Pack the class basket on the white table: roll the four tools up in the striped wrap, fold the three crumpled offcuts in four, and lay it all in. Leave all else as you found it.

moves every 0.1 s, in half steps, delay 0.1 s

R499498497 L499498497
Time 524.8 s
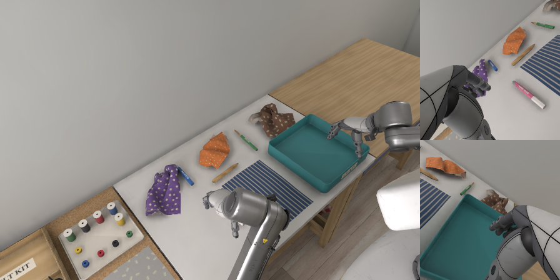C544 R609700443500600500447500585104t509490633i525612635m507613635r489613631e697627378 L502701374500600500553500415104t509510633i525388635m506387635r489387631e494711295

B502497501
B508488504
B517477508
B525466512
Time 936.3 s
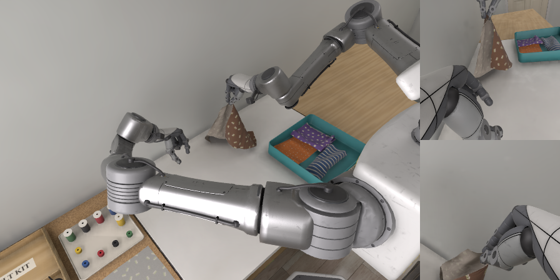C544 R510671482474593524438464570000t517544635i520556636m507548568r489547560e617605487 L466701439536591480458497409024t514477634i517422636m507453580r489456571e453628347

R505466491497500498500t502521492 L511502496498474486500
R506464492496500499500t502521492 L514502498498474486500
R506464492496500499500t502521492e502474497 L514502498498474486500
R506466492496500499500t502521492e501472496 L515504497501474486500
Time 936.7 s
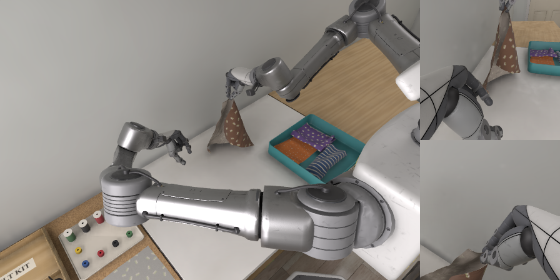C544 R510664479475595521437468571000t517544635i520556636m507548568r489547560e618600486 L469702439551585488478499403024t514477634i517422636m507453580r489456571e452630342

R505466491496502499500t502521492 L515504497501474486500
R504470488497502498500t502521492 L515504497504474485500
R504468488497502498500t502521492 L517500498507474488500
R506470487t502521492 L521504496509474489500
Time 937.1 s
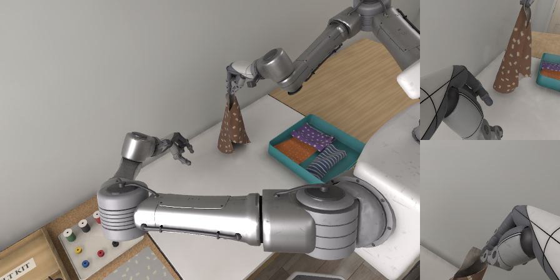C544 R511657477477595519437470572000t517544635i520556636m507548568r489547560e618594485 L472702439561580501497503400024t514477634i517422636m507453580r489456571e451633334

R506470487496500499500t502521492 L522502497510476487500
R506472487496500499500t502521492 L522504497510476487500
R506472487496502499500t502521492 L520504498510474487500
R506472487t502521492e496476492 L521504499510474487500
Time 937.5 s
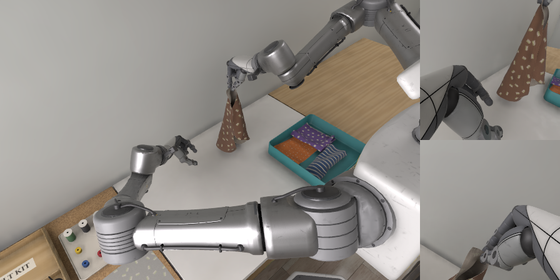C544 R512652475477596517437473573000t517544635i520556636m507548568r489547560e619590484 L476703439565574515513509401024t514477634i517422636m507453580r489456571e451639325

R506470487497502498500t502521492 L522504497510474487500
R506470487497502498500t502521492 L522504497510474487500
R504470488497502498500t502521492 L524504499512474489500
R504470488t502521492 L524504499512474489500
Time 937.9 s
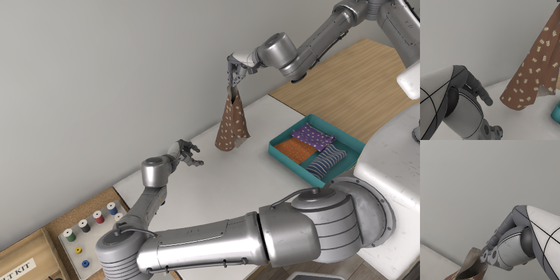C544 R512646472479597515438475575000t517544635i520556636m507548568r489547560e619585483 L480704440567567533533514406024t514477634i517422636m507453580r489456571e454650316

R506472487496502499500t502521492 L524504499510474487500
R506474487t502521492 L523504500510476487500
R506472487496502499500t502521492 L523504500509476489500
R506474489t502521492 L523504500509478489500
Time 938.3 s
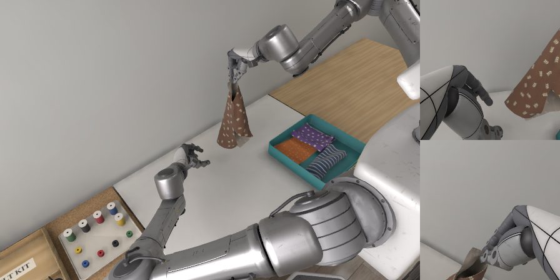C544 R512641469480597513439477576000t517544635i520556636m507548568r489547560e619581481 L484705441565558550550516415024t514477634i517422636m507453580r489456571e460664309

R506480492498500499500t502521492 L518502499509482492500
R504486495498500499500t502521492 L513502500507488495500
R502490497t502521492 L507500501502494497500
Rt502521492
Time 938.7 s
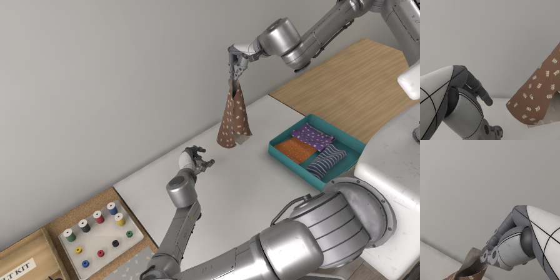C544 R513637468480597511439479577000t517544635i520556636m507548568r489547560e619579480 L487705441561552559561517422024t514477634i517422636m507453580r489456571e466673305

Rt502521492
Rt502521492 L504498498
Rt502521492 L504498498
Rt502521492
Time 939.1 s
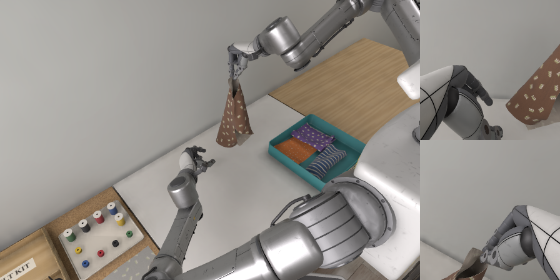C544 R513637468481598511439479577000t517544635i520556636m507548568r489547560e619579480 L487705441561552560561517423024t514477634i517422636m507453580r489456571e466673305

Rt502521492
Rt502521492
Rt502521492
Rt502521492
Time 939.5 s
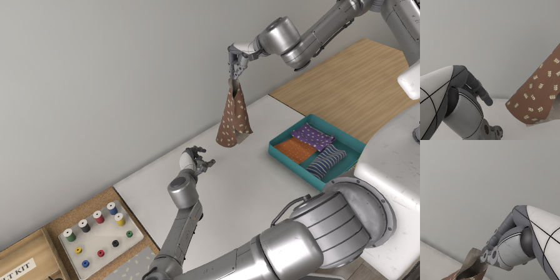C544 R513637468481598511439479577000t517544635i520556636m507548568r489547560e619579480 L487705441561552560561517423024t514477634i517422636m507453580r489456571e466673305

Rt502521492
Rt502521492 L503498500500498500500t500498500i499502500
Rt502521492 L506498499500496500500t500495500i500505499r500500499
Rt502521492 L510496497501494498500t500498500i500501500r500501500
Rt502521492 L518496494500486497500
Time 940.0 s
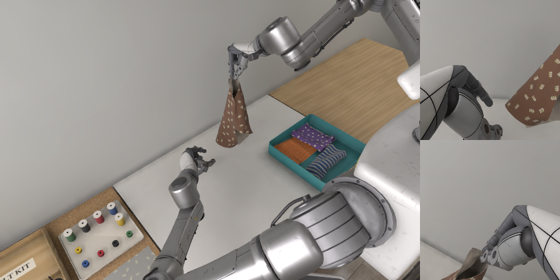C544 R513637468481598511439479577000t517544635i520556636m507548568r489547560e619579480 L488705441560551562564517425020t514474634i517424635m507453580r489457571e467674305

Rt502521492 L525496491498480493500
Rt502521492 L530494491497474490500
Rt502521492 L533494490497472490500r500499500
Rt502521492 L536494490499470492500
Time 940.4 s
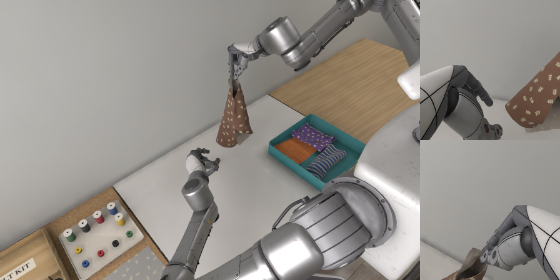C544 R513637468481598511439479577000t517544635i520556636m507548568r489547560e619579480 L493704439552549570576511436021t514475634i517423636m507453580r489457571e472681302

Rt502521492 L537494491499470492500
Rt502521492 L536494490497470490500
Rt502521492 L535494492497470490500e541542512
Rt502521492 L535494492497470490500
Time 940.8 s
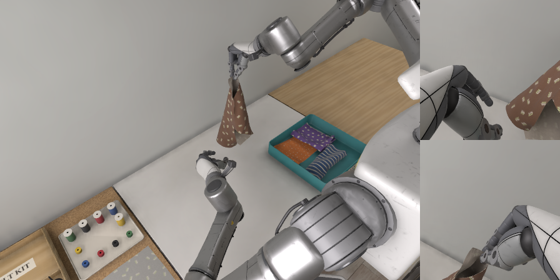C544 R513637468481598511439479577000t517544635i520556636m507548568r489547560e619579480 L499703438538547580589505455021t514475634i517423636m507453580r489456571e482691302

Rt502521492 L535494492497470490500
Rt502521492 L536496490497470490500
Rt502521492 L536494493499470492500
Rt502521492 L534494499499470492500e561546538
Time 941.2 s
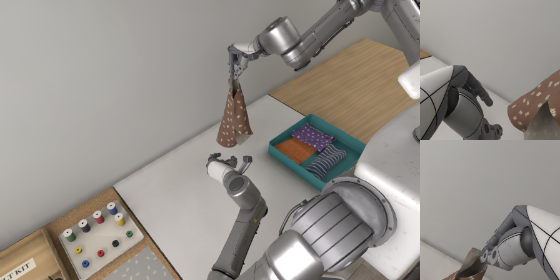C544 R513637468481598511439479577000t517544635i520556636m507548568r489547560e619579480 L505702436523546586597497475021t514475634i517423636m507453580r489456571e495702306

Rt502521492 L530496504501470493500
Rt502521492 L527498508502470494500
Rt502521492 L521498512505470494500
Rt502521492 L520498516505470494500e564528551
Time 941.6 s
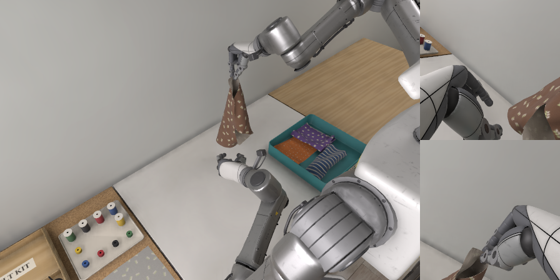C544 R513637468481598511439479577000t517544635i520556636m507548568r489547560e619579480 L510701438506544590600492497021t514475634i517423636m507453580r489456571e509710315

Rt502521492 L520498516505470494500e562522554
Rt502521492 L519498518507470495500
Rt502521492 L518498516507470495500
Rt502521492 L519498515505470494500
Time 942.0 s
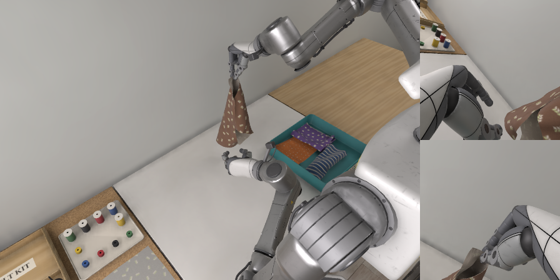C544 R513637468481598511439479577000t517544635i520556636m507549568r489547560e619579480 L513701442488540591597487519021t514475634i517423636m507453580r489456571e523715325

Rt502521492 L519498515505470494500
Rt502521492 L519498518507470495500e554500558
Rt502521492 L518498516507470495500e548496559
Rt502521492 L516498515504472495500e542494554
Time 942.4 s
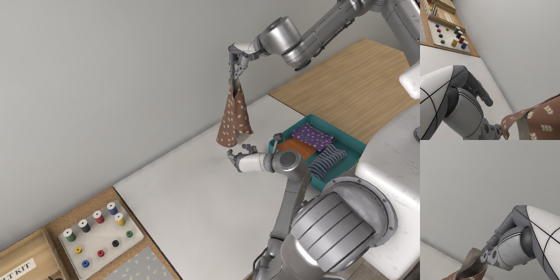C544 R513637468481597511439479577000t517544635i520556636m507549568r489547560e619579480 L516701446467537587589482541021t514475634i517423636m507453580r489456571e535715337

Rt502521492 L514498511504478495500e524492547
Rt502521492 L509496507502486497500e503490535
Rt502521492 L503498502501492498500e491492524
Rt502521492 L501498498501496498500e493496512
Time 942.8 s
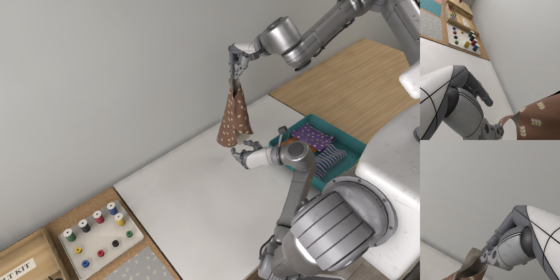C544 R513637468480597511439479577000t517544635i520556636m507548568r489547560e619579480 L517701447460536584584479549021t514475634i517423636m507453580r489456571e538714344

Rt502521492
Rt502521492
Rt502521492
Rt502521492
Rt502521492
Rt502521492 L497500498
Rt502521492
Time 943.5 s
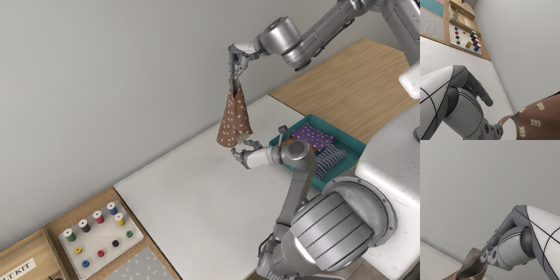C544 R513637468480597511439479577000t517544635i520556636m507549568r489547560e619579480 L517701447460536584584479550021t514475634i517423636m507453580r489456571e538714344

Rt502521492
Rt502521492
Rt502521492
Rt502521492
Rt502521492
Rt502521492 L497500500
Rt502521492 L495502506
Rt502521492 L494506513
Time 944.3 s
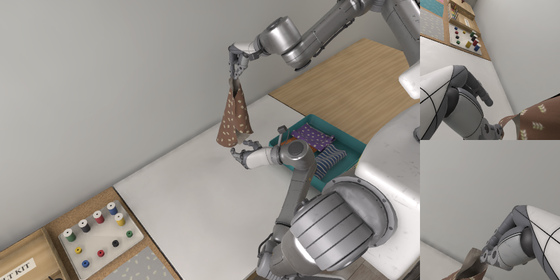C544 R513637468480597511439479577000t517544635i520556636m507548568r489547560e619579480 L517701448460536584584479550021t514475634i517423636m507453580r489456571e537713345

Rt502521492 L492508519
Rt502521492 L490510523e483492522
Rt502521492 L487510523e474490523
Rt502521492 L487512523e481490521
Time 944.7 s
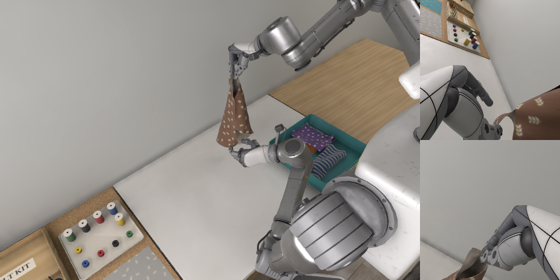C544 R513637468480597511439479577000t517544635i520556636m507548568r489547560e619579480 L515703452459536584584479550021t514475634i517423636m507453580r489456571e535712348

Rt502521492 L487510520
Rt502521492 L486508517
Rt502521492 L490504513
Rt502521492 L494502508
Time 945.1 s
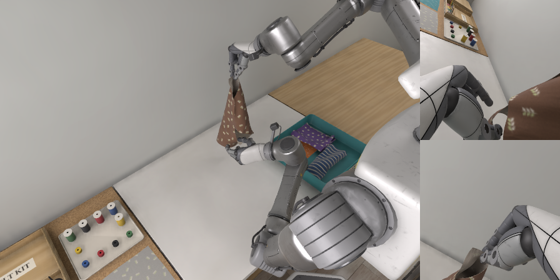C544 R513637468481597511439479577000t517544635i520556636m507548568r489547560e619579480 L512706457459536584584479550021t514475634i517423636m507453580r489456571e533711351

Rt502521492
Rt502521492
Rt502521492 Lt500498500i499503500
Rt502521492 Lt501495500i500506500
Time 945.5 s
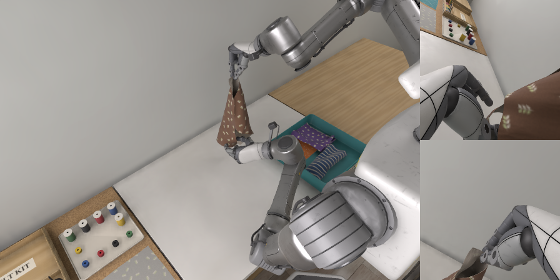C544 R513637468481597511439479577000t517544635i520556636m507548568r489547560e619579480 L511706458460536584584479549021t514475634i516423636m507453580r489456571e533711351

Rt502521492 Li500506499
Rt502521492 Lt500496500i500507499
Rt502521492 Lt500496500i500506500
Rt502521492 Li500504500
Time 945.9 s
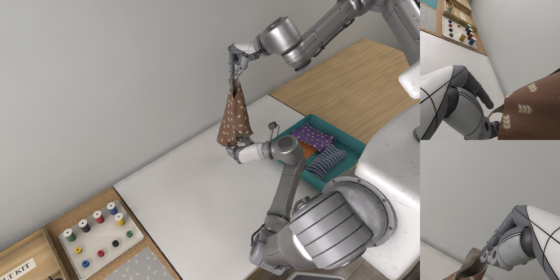C544 R513637468480597511439479577000t517544635i520556636m507548568r489547560e619579480 L511706458460536584584479549011t515469634i516431635m507453580r489456571e533711351

Rt502521492 Lt501496500i501504500
Rt502521492 Lt501496500i501505500
Rt502521492
Rt502521492 Lt501496500i500505500
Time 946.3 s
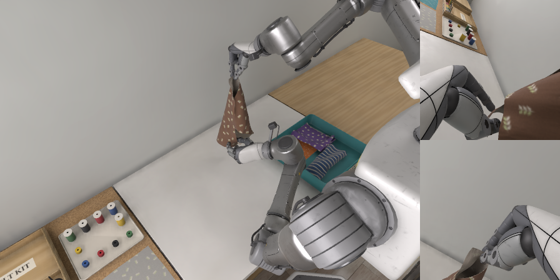C544 R513637468480597511439479577000t517544635i520556636m507548568r489547560e619579480 L511706458460536584584479549004t516465634i517437636m507453580r489456571e533711351

Rt502521492 Lt500496500i500505500
Rt502521492 Li500505500
Rt502521492 Lt501496500i501505500
Rt502521492 Lt501496500i501505499
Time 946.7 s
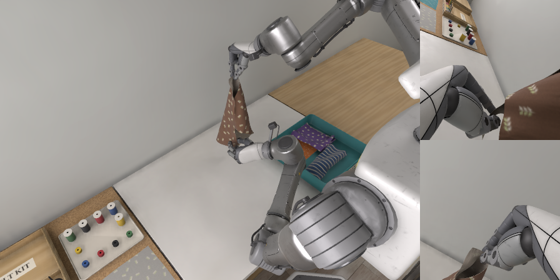C544 R513637468480597511439479577000t517544635i520556636m507548568r489547560e619579480 L511706458460536584584479549000t517461634i518442636m507453580r489456571e533711351

Rt502521492 Li501505499
Rt502521492 Lt501496500i501505499
Rt502521492 Lt501495500
Rt502521492 Lt501494500
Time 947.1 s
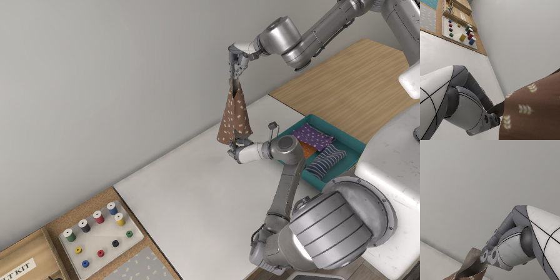C544 R513637468481597511439479577000t517544635i520556636m507548568r489547560e619579480 L511706458460536584584479549000t517459635i518443636m507453580r489456571e533711351

Rt502521492 Lt501497499i500503499
Rt502521492 Lt501490497i501510497m500500499r500500499
Rt502521492 Lt502483494i502517494m500500496r500500497
Rt502521492 Lt503478492i504520492
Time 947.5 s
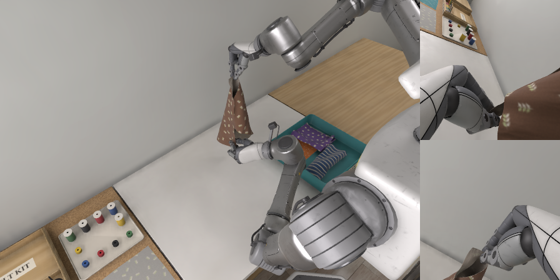C544 R513637468481597511439479577000t517544635i520556636m507548568r489547560e619579480 L511706458460536584584479549000t517460635i518445635m507453578r489456570e533711351

Rt502521492 Lt503477492m500500497r500500497
Rt502521492 Lt503477492i504520492m500500497r500500497
Rt502521492 Lt503477492m500500497r500500497
Rt502521492 Lt503477492m500500497r500500497
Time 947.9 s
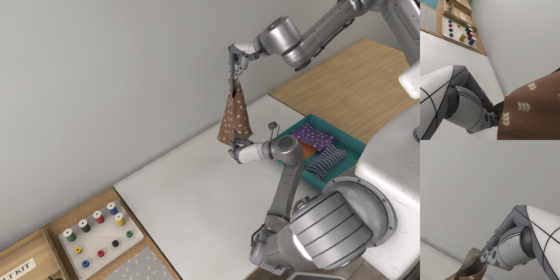C544 R513637468480597511439479577000t517544635i520556636m507548568r489547560e619579480 L511706458460536584584479549000t517460635i518445635m507453574r489456566e533711351

Rt502521492 Lt503477492m500500497r500499497
Rt502521492 Lt503477492m500500497r500499497
Rt502521492 Lt503477492m500500497r500499497
R501498496499500502500t502521492 L498498496499502502500t503477492m500500497r500499497
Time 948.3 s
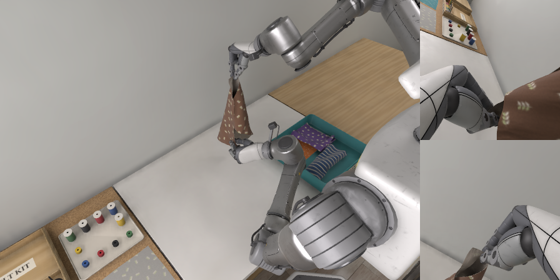C544 R513637468480597511439479577000t517544635i520556636m507548568r489547560e619579480 L511706458460536584584479549000t517460636i518445636m507453571r489455563e533711351

R499500494t502521492 L493494492497506500500t503477492m500499498
R498502493496500505500t502521492e503504502 L484488485494512501500t503477492m500499498r500499499
R497502490492498507500t502521492 L477484477492518501500t503477492m500499499
R499504489491498508500t502521492 L471480472489522501500t503477492
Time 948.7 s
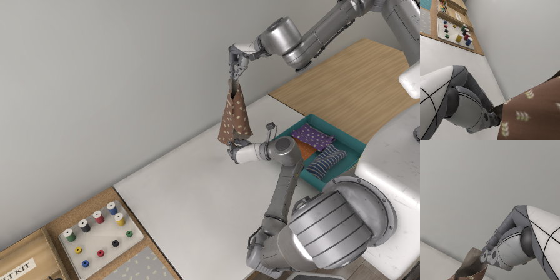C544 R513638467477597507439480577000t517544635i520556636m507548568r489547560e621580481 L509704456466539585588482543000t517460636i518445636m507452568r489454561e528711347

R499504489491498508500t502521492 L468478472488524503500t503477492e443496462
R497504490490496510500t502521492 L468478472488526503500t503477492e436492462
R498506493490496510500t502521492 L468476472488526503500t503477492
R499506492491498511500t502521492 L468476472488526503500t503477492
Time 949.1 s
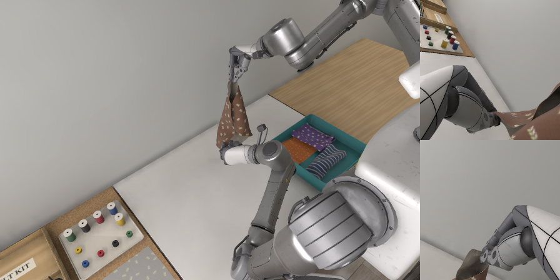C544 R512639465470595499439481577000t517544635i520556636m507548568r489547560e623583483 L502700449483548586596487526000t517460636i518445636m507452568r489454561e517710339

R499506489491498511500t502521492 L468476472486526504500t503477492
R499506489490498510500t502521492 L470476471486526504500t503477492
R499508489490498510500t502521492 L470476471488526503500t503477492e435478466
R497508488490496510500t502521492 L468474472486524504500t503477491i504521491e431472468
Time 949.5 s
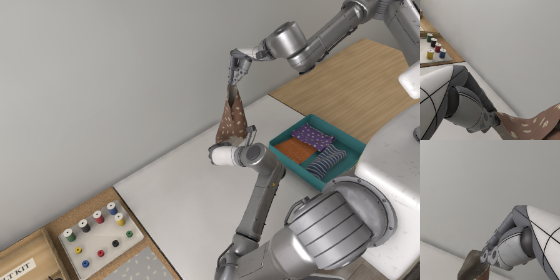C544 R511641463463593492439482577000t517544635i520556636m507548568r489547560e626588485 L496695444499557582599491508000t517460636i518445636m507452568r489454561e504707331

R497512488488496511500t502521492 L467472471487522507500t503477491
R496512486487498513500t502521492 L467470471485522509500t503477492
R497514485487498513500t502521492 L468470470483522509500t503477492
R497514485489498514500t502521492 L468470470481522511500t503477492
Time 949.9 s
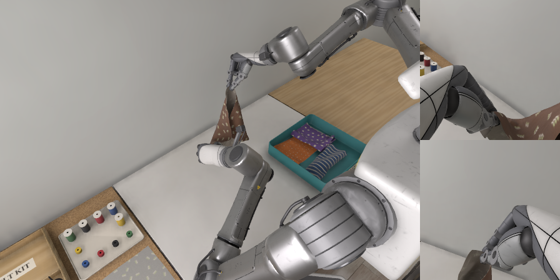C544 R510644460456588483439484578000t517544635i520556636m507548568r489547560e628595487 L489690437507566575600498492000t517459636i518444636m507452568r489454561e491700325

R497514485489496514500t502521492 L467470471483522509500t503477492e435452476
R497514485487496513500t502521492 L468470472483522509500t503477492e436446475
R495514483487498513500t502521492 L468468472483522509500t503477492e439446474
R495514483487498513500t502521492 L470468471483522509500t503477492e444444474
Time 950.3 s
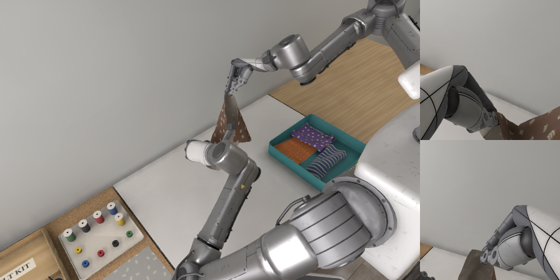C544 R508646457449583476439485578000t517544635i520556636m507548568r489547560e630603488 L483685432513575565598502478000t517459636i518444636m507452568r489454561e478690319

R497516485487496513500t502521492 L468470470483520509500t503477492e447442473
R497516485489496514500t502521492 L470470471484520510500t503477492e451440471
R497518485489498514500t502521492 L470472471484520510500t503477492
R495520483487498513500t503521492e503550502 L470472471483520512500t503477492
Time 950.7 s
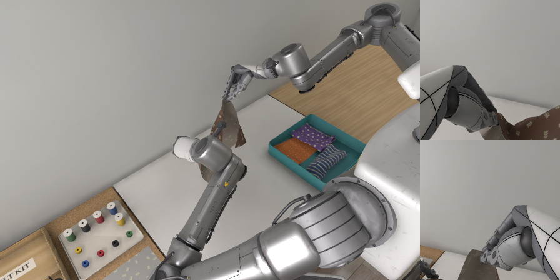C544 R507650454442575468439486578000t517544635i520556636m507548568r489547560e631613489 L476680426516583553593505463000t517459636i518444636m507452568r489454561e468677312

R495524483487498513500t503521492e502550501 L469476468484518513500t503477492
R494528482487498513500t503521492e498562499 L468478467486518514500t503477492
R495528481486498514500t503521492e502570497 L470478466486516514500t503477492
R495528481486498514500t503521492 L470480466486516514500t503477492
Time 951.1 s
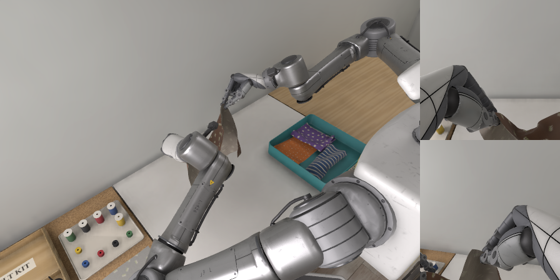C544 R505656449435565459439488578000t517544635i520556636m507549568r489547560e632625489 L468675418513591540586510449000t517459636i518444636m507452568r489454561e461666305

R495528481488498516500t503521492 L469480468486516514500t503477492
R492530481488498516500t503522492 L469482468485516516500t503477491
R492530481487498513500t503522492 L470480466485516516500t503477491
R495528481487498513500t503522492 L470482466486516514500t503477491
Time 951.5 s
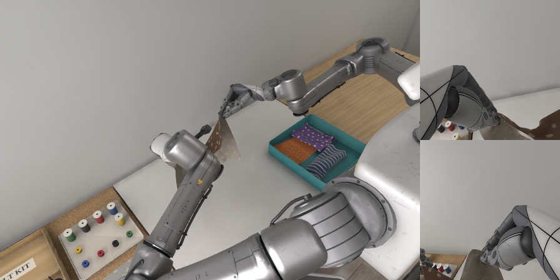C544 R502662445430554453439489578000t517544635i520556636m507549568r489547560e633641487 L461672410507596529577513438000t517459636i518445636m507452568r489454561e458654297

R495528481487496513500t503521492 L470482466486516514500t503477492
R495530483487498513500t503521492 L470486466488514516500t503477492
R495530483487498513500t503521492 L470490466490514515500t503477492
R498528483490498513500t503522492 L468496467490512515500t503477492e501458463
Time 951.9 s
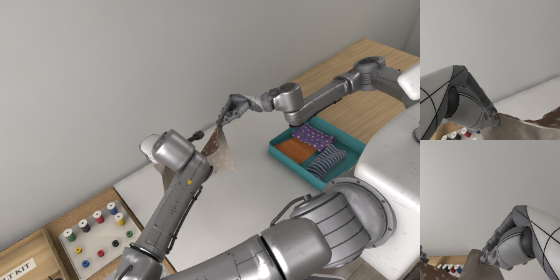C544 R501667442427545448438490578000t517544635i520556636m507548568r489547560e634656482 L455670404500598521570515430000t517459636i518445636m507452568r489454561e457644289

R498528486491500511500t503522492 L469498468490510515500t503477491
R500526487490500510500t503522492e505556471 L474496469492510514500t503477491
R500522490491500508500t503521492e504546475 L477496474493508512500t503477491
R501514493495500506500t503521492 L484498482495506509500t503477492
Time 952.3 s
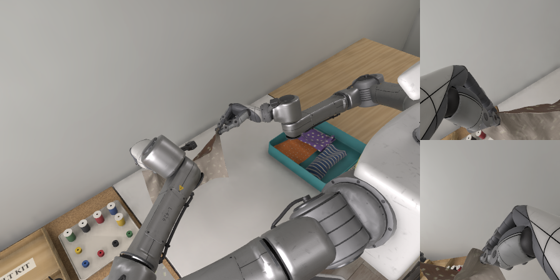C544 R500672439425536445438491578000t517544636i520556636m507548568r489547560e635668476 L448669397491598515563517424000t517460636i518445636m507452568r489454561e458636282

R501508496498500503500t503521492 L493498489t503477492
R502502497t503521492 L499498494t503477492
R504500498499500502500t503521492 Lt503477492
Rt503521492 L503498500t503477492
